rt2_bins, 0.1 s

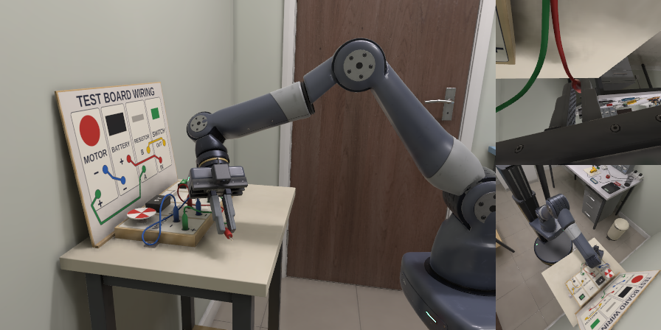R 571 37 55, -20 69 -70, -94 -33 -5, 10. Base. Camera 552 686 349, -3 -97 -26, -100 3 1

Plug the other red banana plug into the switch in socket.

0 128 119 143 125 107 133 254 128 128 128
